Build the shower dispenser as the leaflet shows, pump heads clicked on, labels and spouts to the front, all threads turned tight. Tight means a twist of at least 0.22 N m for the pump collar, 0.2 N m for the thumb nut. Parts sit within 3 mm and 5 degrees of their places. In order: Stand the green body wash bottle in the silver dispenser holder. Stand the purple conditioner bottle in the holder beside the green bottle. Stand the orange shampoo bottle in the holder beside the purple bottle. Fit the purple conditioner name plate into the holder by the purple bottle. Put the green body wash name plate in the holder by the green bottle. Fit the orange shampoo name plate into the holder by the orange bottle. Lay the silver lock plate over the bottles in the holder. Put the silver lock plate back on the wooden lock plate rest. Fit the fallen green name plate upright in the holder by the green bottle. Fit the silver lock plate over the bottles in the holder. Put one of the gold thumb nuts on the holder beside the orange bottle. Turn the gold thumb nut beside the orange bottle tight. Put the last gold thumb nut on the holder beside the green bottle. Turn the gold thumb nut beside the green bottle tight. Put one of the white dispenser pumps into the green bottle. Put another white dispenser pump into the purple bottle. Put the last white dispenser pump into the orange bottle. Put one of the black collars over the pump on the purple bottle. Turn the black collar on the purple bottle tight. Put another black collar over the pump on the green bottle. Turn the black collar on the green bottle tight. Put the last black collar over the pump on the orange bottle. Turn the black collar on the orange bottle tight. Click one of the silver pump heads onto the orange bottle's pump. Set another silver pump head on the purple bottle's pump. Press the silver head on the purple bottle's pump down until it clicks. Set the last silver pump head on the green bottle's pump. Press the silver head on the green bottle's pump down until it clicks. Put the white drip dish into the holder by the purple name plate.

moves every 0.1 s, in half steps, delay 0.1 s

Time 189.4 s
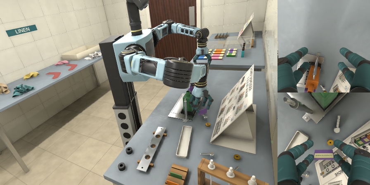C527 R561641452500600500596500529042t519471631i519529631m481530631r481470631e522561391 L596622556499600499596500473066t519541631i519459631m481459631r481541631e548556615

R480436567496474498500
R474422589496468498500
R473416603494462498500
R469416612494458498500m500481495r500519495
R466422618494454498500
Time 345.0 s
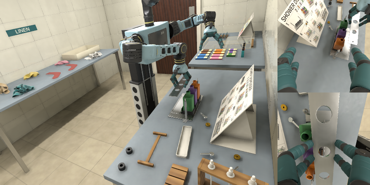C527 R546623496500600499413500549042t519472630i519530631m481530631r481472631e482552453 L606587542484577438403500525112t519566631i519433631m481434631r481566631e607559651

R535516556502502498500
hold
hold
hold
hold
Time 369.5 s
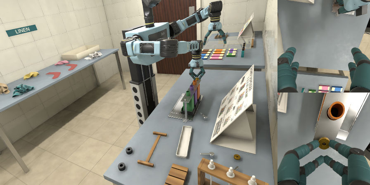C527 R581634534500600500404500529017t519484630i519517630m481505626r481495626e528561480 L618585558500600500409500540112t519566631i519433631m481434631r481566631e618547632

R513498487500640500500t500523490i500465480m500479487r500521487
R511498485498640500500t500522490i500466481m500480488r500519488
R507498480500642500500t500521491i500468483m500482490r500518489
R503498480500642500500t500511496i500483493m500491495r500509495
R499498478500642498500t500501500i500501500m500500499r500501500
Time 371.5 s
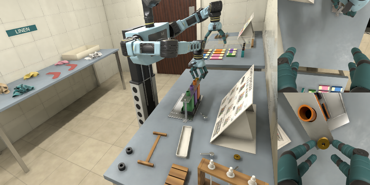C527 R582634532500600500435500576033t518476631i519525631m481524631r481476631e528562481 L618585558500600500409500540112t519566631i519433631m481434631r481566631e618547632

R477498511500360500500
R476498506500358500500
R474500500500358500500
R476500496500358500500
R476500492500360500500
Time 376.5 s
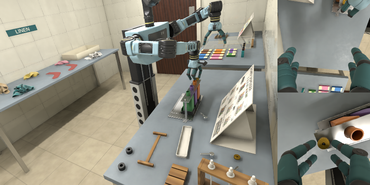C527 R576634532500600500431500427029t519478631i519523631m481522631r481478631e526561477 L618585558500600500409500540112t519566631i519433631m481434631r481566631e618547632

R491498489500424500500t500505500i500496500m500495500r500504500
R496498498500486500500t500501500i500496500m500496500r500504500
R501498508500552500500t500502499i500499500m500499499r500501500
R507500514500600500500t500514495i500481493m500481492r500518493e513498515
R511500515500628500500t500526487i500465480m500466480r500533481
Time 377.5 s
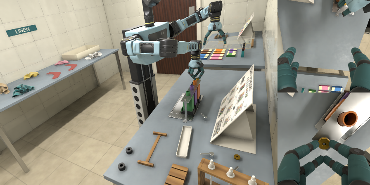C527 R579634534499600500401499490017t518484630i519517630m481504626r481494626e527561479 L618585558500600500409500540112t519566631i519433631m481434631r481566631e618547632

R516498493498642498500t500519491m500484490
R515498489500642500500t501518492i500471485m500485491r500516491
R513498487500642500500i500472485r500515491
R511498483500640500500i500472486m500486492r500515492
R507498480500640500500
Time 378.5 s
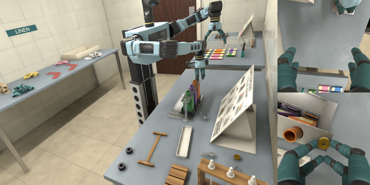C527 R584634528500600500523500597022t518481630i519520631m481507626r481492627e527562479 L618585558500600500409500540112t519566631i519433631m481434631r481566631e618547632

R498498498t500494500i500506500m500513503r500488503
Rt500497500i500503500m500512503r500488503
Rt500499501m500509503
R498500502498492500500m500506502r500495501
R497500508498456500500r500497501
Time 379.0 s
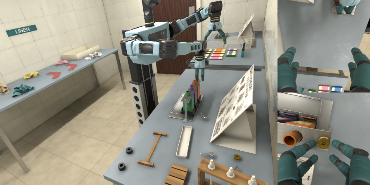C527 R584634528500600500533500594033t518476631i519525631m481521630r481478630e527562479 L618585558500600500409500540112t519566631i519433631m481434631r481566631e618547632

R499500514500414498500
R497498520500382498500r500498501
R495498522500366500500
R491498521500362500500m500501500
R487498519500360500500
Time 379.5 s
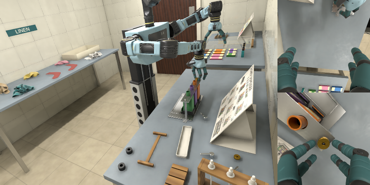C527 R584634531500600500469500595033t518476631i519525631m481524631r481476631e528562480 L618585558500600500409500540112t519566631i519433631m481434631r481566631e618547632

R483500517500360500500
R479500513500358500500
R477500511500358500500
R476498506500358500500
R476498502500360500500
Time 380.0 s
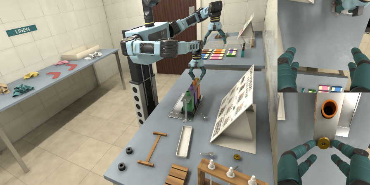C527 R580634534500600500404500526033t518476631i519525631m481524631r481476631e528562480 L618585558500600500409500540112t519566631i519433631m481434631r481566631e618547632

R474498496500360500500
R474500492500360500500
R477500488500360500500t500506500i500496500m500496500r500505500
R481500485500358500500
R483498485500366500500t500506500i500496501m500496501r500505500
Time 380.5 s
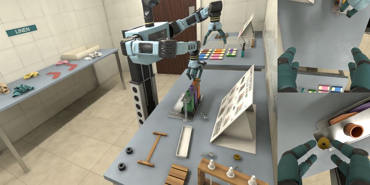C527 R576634533500600500424500435029t518479631i519523631m481523631r481477631e526561478 L618585558500600500409500540112t519566631i519433631m481434631r481566631e618547632

R489498487500402500500t500504500i500496501m500496501r500505500
R492498494500452500500t500501499i500495500m500495500r500504500
R498500502500522500500t500507497i500492497m500492497r500508497
R503500510500578500500t500517492i500476489m500477489r500523489
R509500515500616500500t500526487i500465480m500467480r500533480e515496517
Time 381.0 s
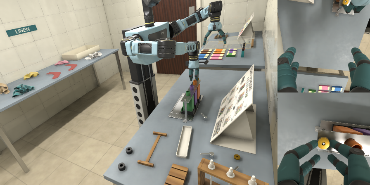C527 R575634531500600500457500410020t518482631i519518631m481514630r481486630e525561476 L618585558500600500409500540112t519566631i519433631m481434631r481566631e618547632

R513498515500634500500i500466480m500473483e517496519
R515498513500640500500t500524489m500479487r500520487e515500519
R517498509500640498500i500467481m500481488r500519488
R518496503500640498500t500522490i500468482m500481489r500518489
R518496499500642498500i500469484m500482490r500517490
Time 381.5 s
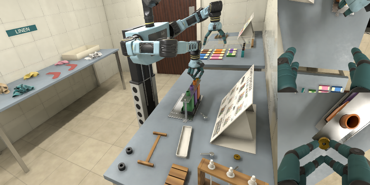C527 R578634534500600500402500480017t518484630i519517630m481506626r481495626e527561479 L618585558500600500409500540112t519566631i519433631m481434631r481566631e618547632

R518498495500642500500t500521491i500470484m500483490
R516498493500642500500t500520491i500471485m500484491r500516491
R515498489500642500500t500519492i500472486m500485492r500515492
R513496485500642500500i500473486m500486492r500514492
R509496483500640500500t500518493i500474487m500487493r500513493
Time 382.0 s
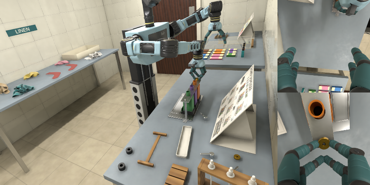C527 R583634532500600500429500571018t518484630i519518630m481506627r481495626e528562481 L618585558500600500409500540112t519566631i519433631m481434631r481566631e618547632

R505496480498640500500t500514495i500480492m500490495r500510495
R501498480498640500500t500505499i500493498m500497499r500503499
R497498480500634500500t500499500i500501500m500501500r500499500
R497498486500598500500t500497500i500503500m500503500r500497500
R497498492500556500500t500496500i500505500m500504500r500495500
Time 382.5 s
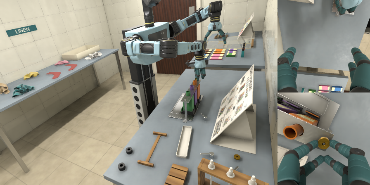C527 R584634528500600500517500599022t518481631i519519631m481507627r481493627e527562480 L618585558500600500409500540112t519566631i519433631m481434631r481566631e618547632

Rt500494500i500507500m500511502r500488502
Rt501493500i500504500m500513503r500487503
Rt500497500m500512503r500488503
hold
R498498504500476498500t500502500m500504501r500495501
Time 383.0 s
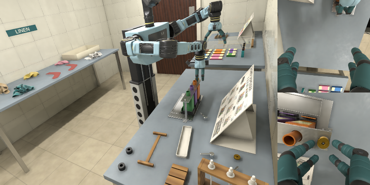C527 R584634528500600500533500594035t518474631i519525631m481521630r481479630e527562479 L618585558500600500409500540112t519566631i519433631m481434631r481566631e618547632

R497498510500434498500t500501500m500503501r500497501
R497500518500396500500
R495500522500374500500
R493500522500364500500
R489498519500360500500
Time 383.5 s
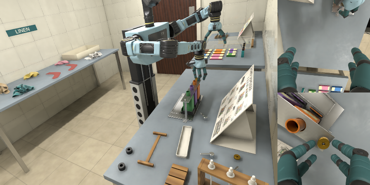C527 R584634530500600500478500598033t518475631i519525631m481524631r481476631e528562480 L618585558500600500409500540112t519566631i519433631m481434631r481566631e618547632

R485498517500360500500
R481498515500360500500
R477498513500360500500
R475500508500358500500
R476500502500358500500
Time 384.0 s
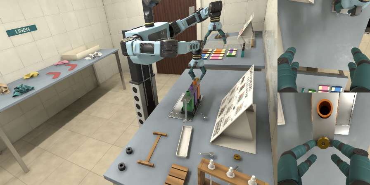C527 R581634534500600500407500536033t518475631i519525631m481524631r481476631e528562481 L618585558500600500409500540112t519566631i519433631m481434631r481566631e618547632

R476500498500358500500
R476498494500360500500
R476498492500360500500
R479498487500360500500t500505500i500495500m500495500r500505500
R481500485500358500500
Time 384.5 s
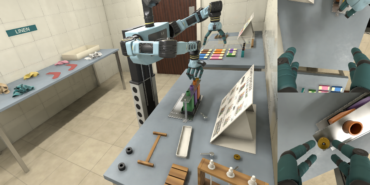C527 R576634533500600500418500442033t518476631i519525631m481524631r481476631e526561478 L618585558500600500409500540112t519566631i519433631m481434631r481566631e618547632

R485500485500382500500t500505500i500495500m500495500r500505500
R491500489500424500500t500505500i500495500m500495500r500505500
R496498498500486500500t500501500i500499500m500499500r500501500
R501498508500552500500t500513495i500481492m500481492r500519492
R507498514500600500500t500525487i500464479m500465479r500534479
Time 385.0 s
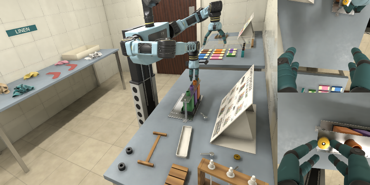C527 R575634531500600500461500408023t518481631i519520631m481518631r481482631e525561476 L618585558500600500409500540112t519566631i519433631m481434631r481566631e618547632

R511498515500628498500t500531482i500457469m500460470r500539471e515496517
R513498513500638498500t500527485i500460473m500473480r500527481e513496517
R515498511500640498500t501527486i500459473m500473481
R518496507500640498500
R518496503500640498500i500460474
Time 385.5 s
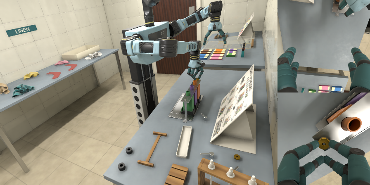C527 R578634534500600500404500471017t518484630i519517630m481505626r481495626e527561479 L618585558500600500409500540112t519566631i519433631m481434631r481566631e618547632

R518496497500642500500t500526487i500461475m500474482r500525483
R518496493500642500500i500462476m500475483
R517496489500642500500t500525488i500463477m500476484r500524484
R513496485500642498500t500524488i500464478m500477484r500523485
R511496483500640498500t500523489i500464479m500478485r500522486
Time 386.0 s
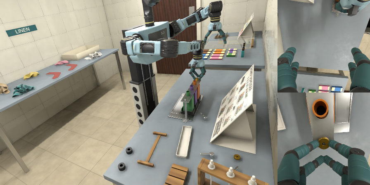C527 R582634533500600500423500564017t519484630i519517630m481505626r481495626e528562481 L618585558500600500409500540112t519566631i519433631m481434631r481566631e618546632

R507496480500640500500i500465480m500479486r500521486
R503498478500642500500t500512496i500481492m500489494r500511494
R499498478500642500500t501500500i500499500m500499500r500501500
R497498482498618500500t500498500i500502500m500502500r500498500
R495498490500576500500t500496500i500504500m500504500r500496500
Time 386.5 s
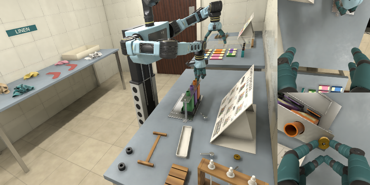C527 R584634529500600500510500600020t519482630i519519631m481506627r481494627e527562479 L618585558500600500409500540112t519566631i519433631m481434631r481566631e618546633

Rt500494500i500506500m500511501r500490501
R496498498t500493501i500506500m500513503r500487503
Rt500497500i500503500m500512503r500488503
Rt500499501m500509503r500491503
R498498502500492500500
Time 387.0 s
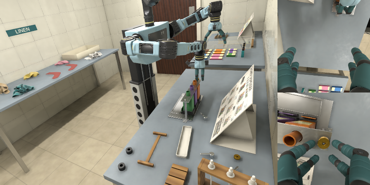C527 R584634528500600500533500594033t519475631i519525631m481520630r481480629e527562479 L618585558500600500409500540112t519566631i519433631m481434631r481566631e618546633

R497500508500456500500r500497501
R499500514498414500500m500502500
R497500520498382500500r500498500
R495498522500366500500m500501500
R491498521500362500500
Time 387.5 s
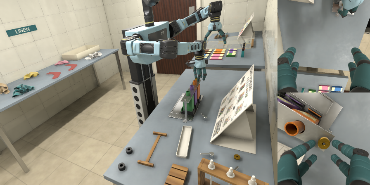C527 R584634530500600500488500599033t519475631i519525631m481524631r481476631e528562480 L618585558500600500409500540112t519566631i519433631m481434631r481566631e618546633

R487498519500360500500
R483498517500360500500
R479500515500358500500
R477500511500358500500
R476500506500358500500
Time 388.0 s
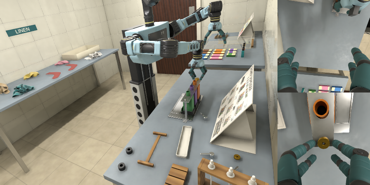C527 R581634534500600500411500545033t519475631i519525631m481524631r481475631e528562481 L618585558500600500409500540112t519566631i519433631m481434631r481566631e618546632

R476498500500360500500
R474498496500360500500
R476498492500360500500
R477500488500360500500t500506500i500496500m500495500r500504500
R481500485500360500500
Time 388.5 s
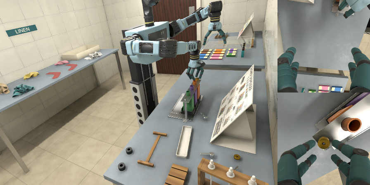C527 R577634533500600500413500451033t519475631i519525631m481524631r481475631e527561479 L618585558500600500409500540112t519566631i519433631m481434631r481566631e618546632

R483500483500366500500t500506499i500496500m500495500r500504500
R489498487500402500500t500504499i500496500m500495500r500504500
R492498494500452500500t500501500i500496500r500504500
R498498504500520500500i500496500r500504500
R503498512500578500500t500507498i500491497m500491497r500509497
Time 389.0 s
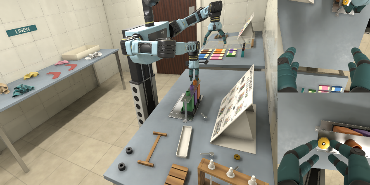C527 R575634531500600500464500407022t519481631i519519631m481517631r481482631e525560476 L618585558500600500409500540112t519566631i519433631m481434631r481566631e618546633

R509500517500616500500t500520491i500473487m500473486r500526487
R513500515500634500500t500530483i500459473m500461472r500538474
R515498511500640500500t500527485i500461475m500471479r500529480
R518498507500640498500t500525488i500463478m500477485r500523485e515496517
R518498503500640498500t500523489i500465480m500479487r500521487e511496515
